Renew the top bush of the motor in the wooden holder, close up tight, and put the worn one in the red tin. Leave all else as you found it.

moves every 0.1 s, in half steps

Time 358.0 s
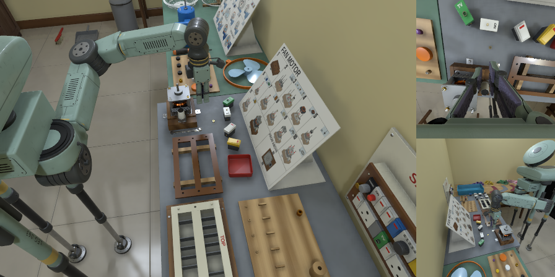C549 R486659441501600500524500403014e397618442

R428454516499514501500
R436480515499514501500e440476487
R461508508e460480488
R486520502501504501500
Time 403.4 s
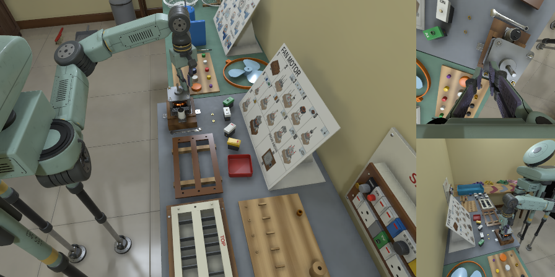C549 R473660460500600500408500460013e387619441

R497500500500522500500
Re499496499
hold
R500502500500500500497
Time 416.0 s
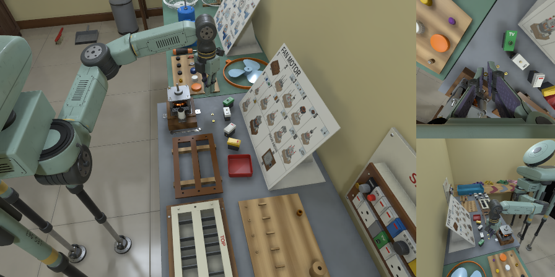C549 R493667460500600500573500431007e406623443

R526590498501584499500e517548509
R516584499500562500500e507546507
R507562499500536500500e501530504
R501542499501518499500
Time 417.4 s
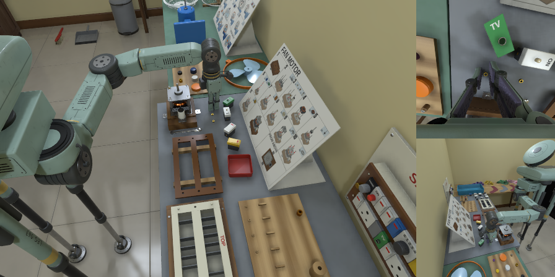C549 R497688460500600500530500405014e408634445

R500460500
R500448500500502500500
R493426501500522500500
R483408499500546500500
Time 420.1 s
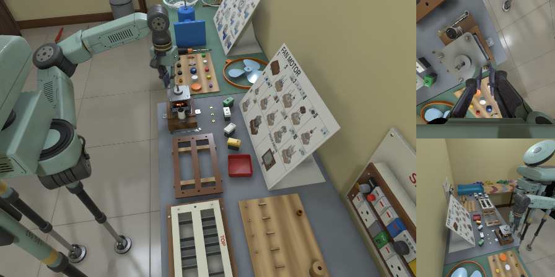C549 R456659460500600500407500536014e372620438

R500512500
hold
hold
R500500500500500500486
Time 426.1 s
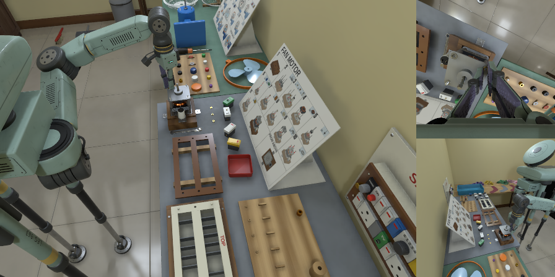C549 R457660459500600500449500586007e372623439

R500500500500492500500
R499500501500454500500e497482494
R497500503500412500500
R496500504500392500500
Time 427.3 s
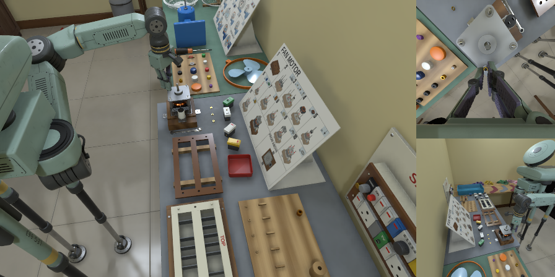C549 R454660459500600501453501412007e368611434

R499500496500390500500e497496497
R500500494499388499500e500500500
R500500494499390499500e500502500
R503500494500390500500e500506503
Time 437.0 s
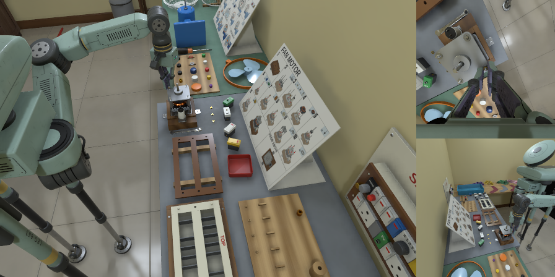C549 R456660460500600500404500527007e370614436

R493500498500390500500e493480490
R494500497500390500500e495492494
R494500497500388500500e496502498
R496500496500390500500e497504500
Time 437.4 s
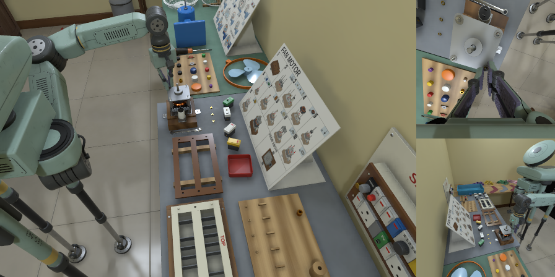C549 R455660460500600500415500447007e369611434

R497500494500388500500e494496497
R497500494500388500500e497500500
R499500493500388500500e497500500
R500500494499390499500e499506501
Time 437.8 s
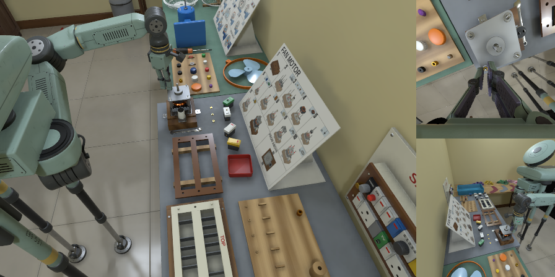C549 R454660459500600500484500401007e368611434

R502500493499390499500
R503500494500388500500e501502501
R504500496500390500500e503502503
R504500496500388500500e501508504
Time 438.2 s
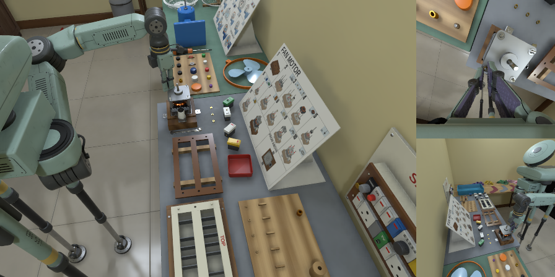C549 R454660458500600500562500421007e368611434

R504500496500388500500e503498500
R506500497500388500500e504500502
R506500497500396500507e504502502
R504500499500436500500
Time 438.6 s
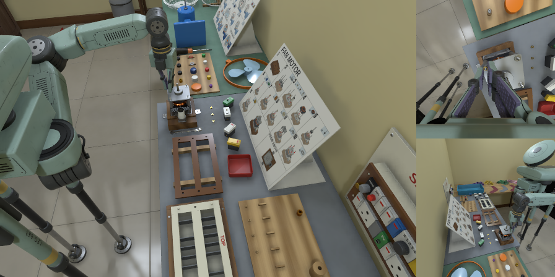C549 R456660457500600500600500492008e369611434

R501500501500476500500
hold
R499500501500508500500
R497500500500548500500
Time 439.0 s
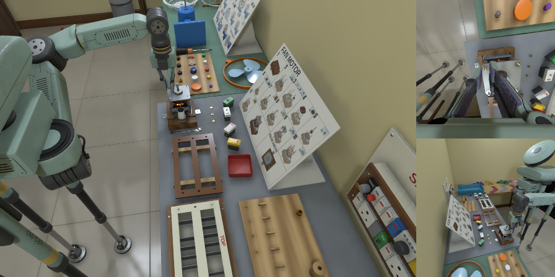C549 R456660457500600500600500502014e369611434

R494500500500588500500
R494500503500606500500
R496500504500612500500
R497502503500610500500e497518506
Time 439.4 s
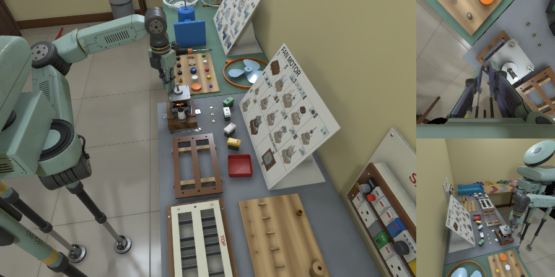C549 R455659458500600500574500433014e369618437

R498502504500612500500e499504501
R497500506500610500500e497502500
R498500507500610500500e501494499
R500500506500610500500
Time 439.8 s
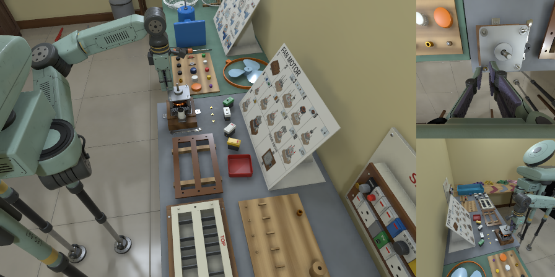C549 R454660459500600500500500400014e369618437

R501500504500612500500e504500502
R503500506500610500500e503498500
R503498506500612500500
R506500503500612500500e506496500
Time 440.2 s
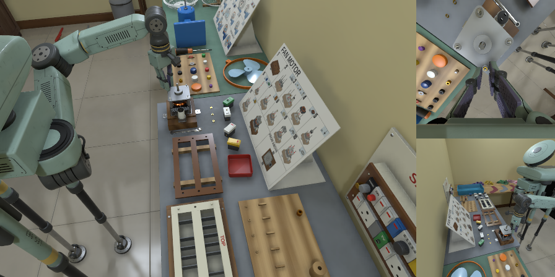C549 R455659460500600500425500434014e370620438

R507502502500610500500
R504500502500608500500e506504503
R507500502500612500500e504492499
R506500500501612499500
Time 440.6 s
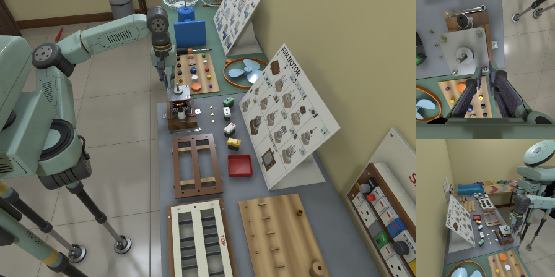C549 R456660460500600500401500511014e371618438

R506498497501610499500e503498500
R506500497500612500500e504490499
R504500496500602500492
R502500496500564500500
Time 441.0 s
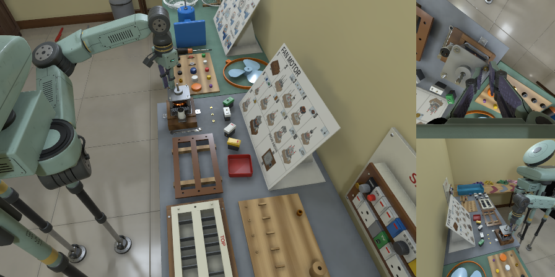C549 R457659460500600500433500575014e372619438

R500500500500522500500
R500500500
hold
R500500500500498500497
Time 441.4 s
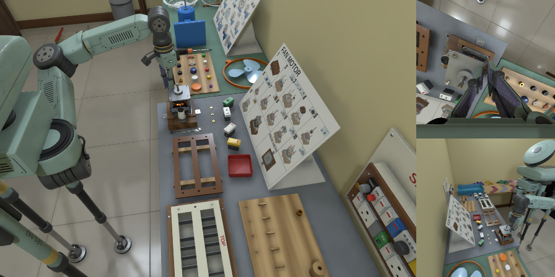C549 R457660460500600500449500586007e372620438

R500500500500492500500
R499500501500454500500
R497500503500412500500
R494500503500396500500
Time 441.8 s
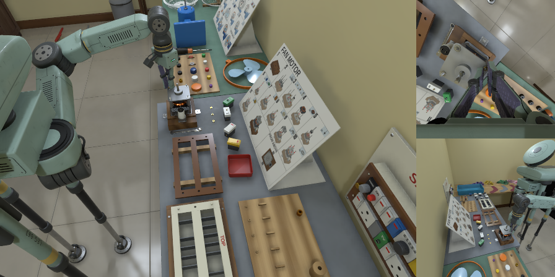C549 R457660460500600500422500563007e371617437

R494500503500392500500e494464484
R494500500500390500500
R494500500500388500500e495482491
R493500498499390501500e496498498
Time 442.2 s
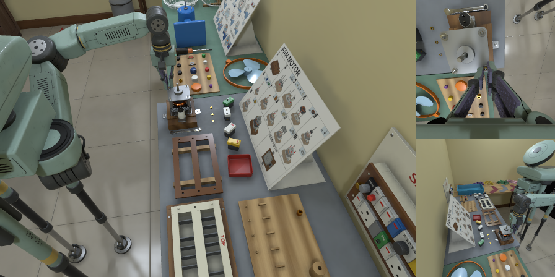C549 R456660460500600500401500485007e370611435

R494500497500392500500e497496497
R496500496500392500500e496502498
R496500496500392500500
R497500494500390500500e497502500
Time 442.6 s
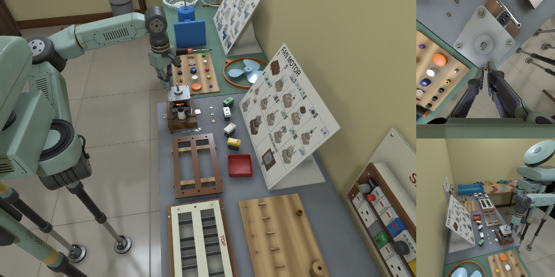C549 R455659460500600500443501418007e368611434

R497500494500390500500
R499500493499390499500e498510504
R500500494499390499500
R502500493499390499500e501500501
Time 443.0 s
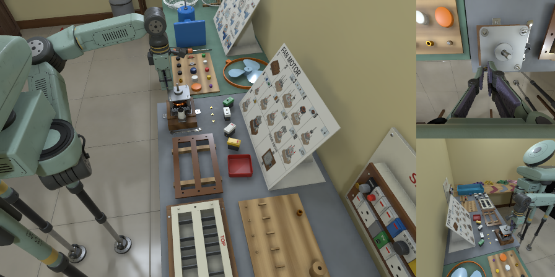C549 R454659458500600500522500402007e368611434

R503500494499398501500e503504503
R503498497499436501500
R501494499500476500500
hold
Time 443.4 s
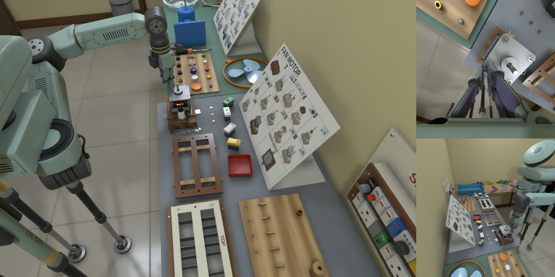C549 R455659458500600500566500425007e368611434

hold
hold
R500490500
R500476500
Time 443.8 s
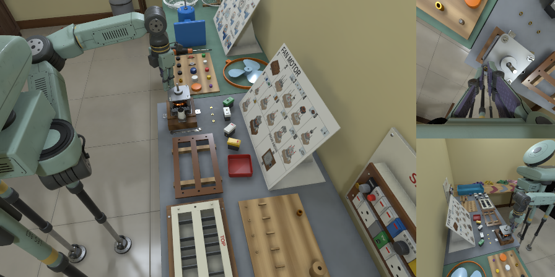C549 R455658458500600500566500424007e368610434

R504464502500502500500e513502505
R514458504500506500500e522504510
R542462513500514500500
R568468522500522500500
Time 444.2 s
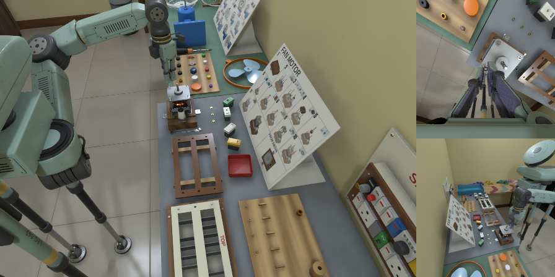C549 R457650458500600500563500422007e374610435

R589496527500526500500
R598524530500526500500
R591552529501524501500
R582570525503522500500
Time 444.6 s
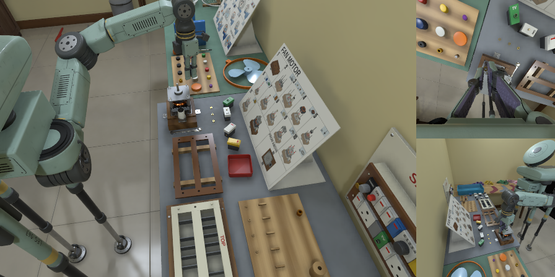C549 R479653465499600499545500411007e395613440

R567586520501518499500
R556596517501516499500
R539600513501512499500
R524596508501510499500
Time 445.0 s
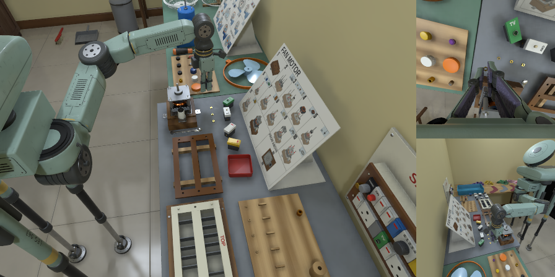C549 R491673468499600499534500406007e406623443

R513580505
R504560502501504499500
R501542501
R500526500
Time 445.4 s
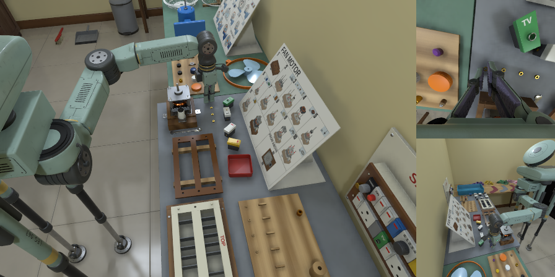C549 R493687469499600500531500405007e406629444

R500512500
R500504500500500500507
hold
hold
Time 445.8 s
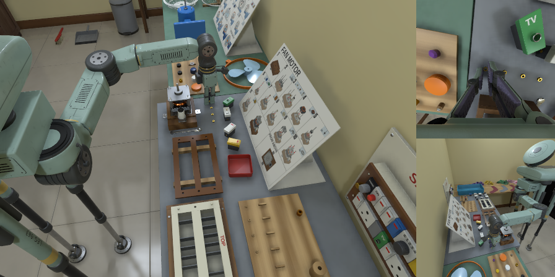C549 R493688469500600500531500405011e406630444

hold
hold
hold
R499490499
R499478499500500500530
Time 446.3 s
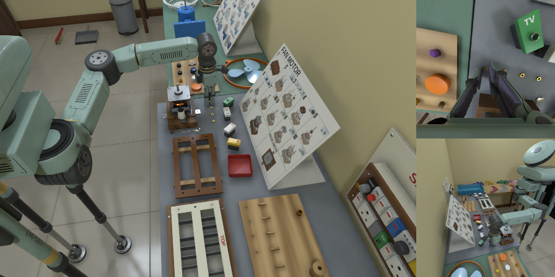C549 R493687469500600500531500405014e406630444

R499464499500498500500
R497452500500496500500
R492432494500494500500
R482416489500490500500
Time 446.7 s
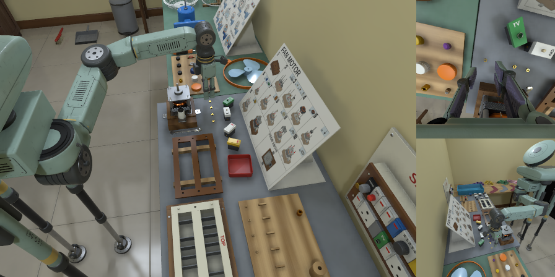C549 R491674468500600500534500406042e406624443

R470404482500484500500
R457404474500480500500
R445412466500476500500
R435420459499474501500
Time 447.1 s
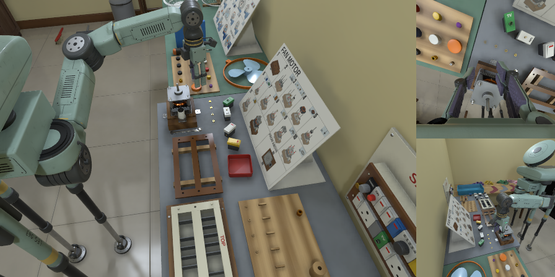C549 R481654462500600501549501413044e397613440

R424436452499470501500e430468482
R422456449499468501500e424486485
R437492460497470500500
R459524475497478500500
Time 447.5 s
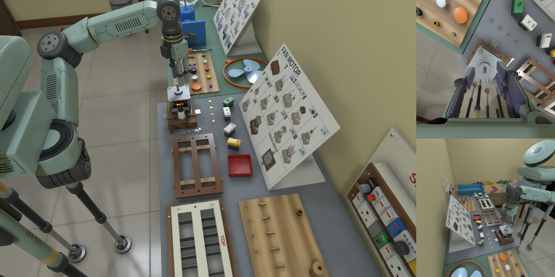C549 R467648453501600501567500425044e381609437

R481538488499488501500
R494534497
R500520500
hold
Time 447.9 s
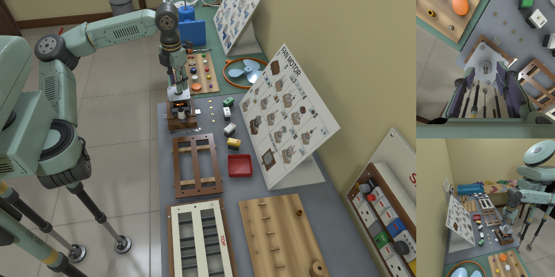C549 R465654452500600500569500428044e378611437

hold
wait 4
R500512500
R499524501
R499528501
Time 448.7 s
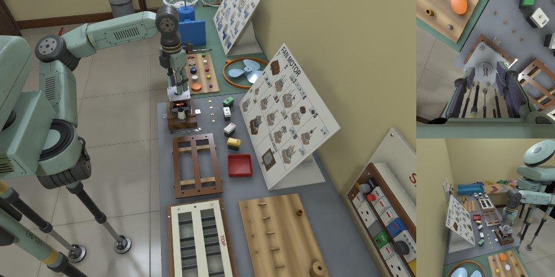C549 R465655452500600500569500428044e378613437

R500524500
R500514500
hold
hold
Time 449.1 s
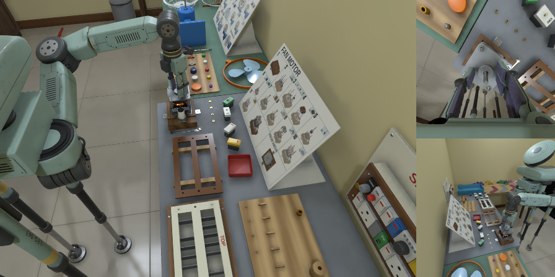C549 R465660452500600500569500428044e377614438

R500500500500500500479
hold
hold
hold
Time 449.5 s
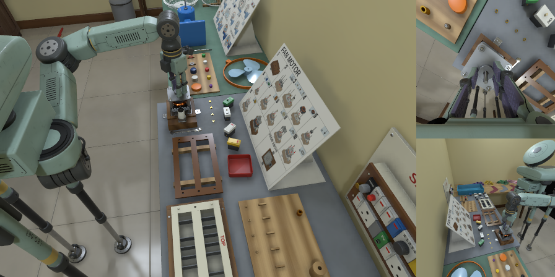C549 R465660452500600500569500428030e377614438

hold
hold
R500498500500500500493
hold
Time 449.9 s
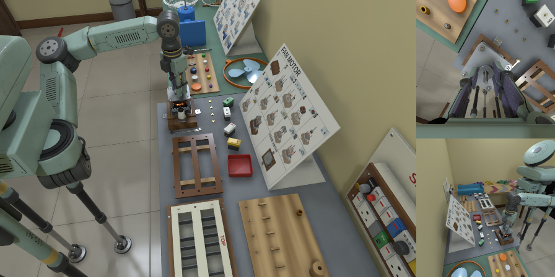C549 R465660452500600500569500428029e377614438

hold
R500500500
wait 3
R500488500
R500476500
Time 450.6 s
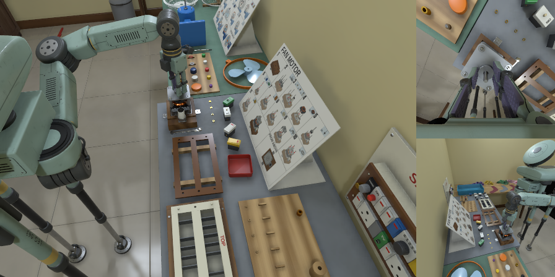C549 R465658452500600500569500428029e377614438

R500466500
R500460500
R500452500
R500446500
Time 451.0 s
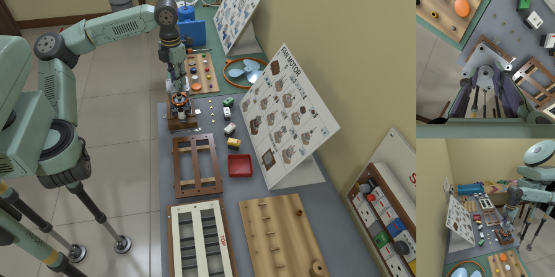C549 R465649452500600500569500428029e378610437

R500440497e516490499
R505438490e524500505
R520456468e532498506
R540474440e541498506
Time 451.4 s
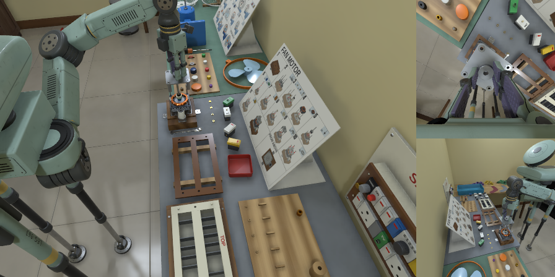C549 R468638447500600500569500428029e383608437

R555490418e551494505
R564500404e561498507
R567504399e568496503
R567506396e575502502
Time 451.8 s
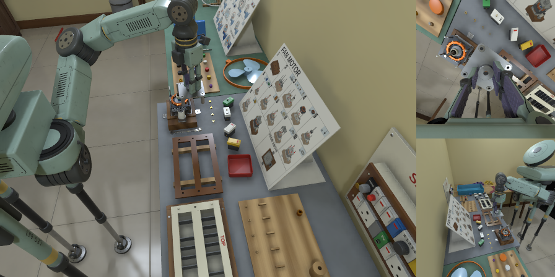C549 R482637426500600501569501428029e396607438

R566506397
R567504399
R567504399e584490483
R567508399e590498480
